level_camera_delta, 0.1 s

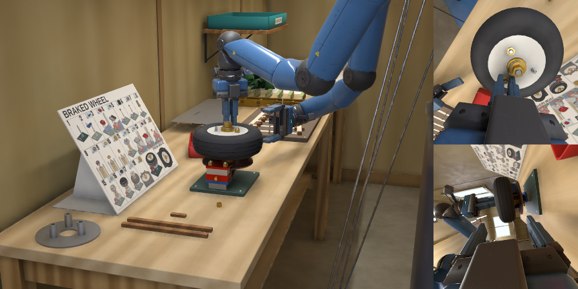R 162 428 1708, -61 0 -79, 0 100 0, 88. L 37 376 1571, 0 100 0, -96 0 -29, 12. Camera 556, 0 28 96, 100 1 0

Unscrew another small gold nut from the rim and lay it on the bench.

R500500500 L500502500500501500515
